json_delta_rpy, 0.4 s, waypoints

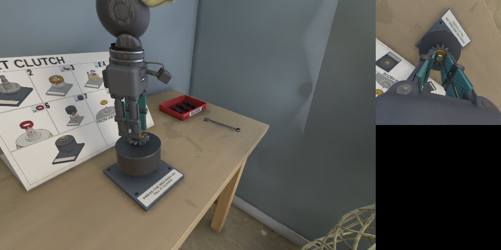R 847 -298 151, 0 -1 -100, 30 95 -1, 25. Camera 804 76 375, -20 -84 -50, -98 18 10

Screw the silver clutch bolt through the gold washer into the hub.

{"arm": {"position": {"x": -1.3, "y": 11.0, "z": -0.9}, "rotation": {"roll": 0.5, "pitch": 0.1, "yaw": 54.8}}}
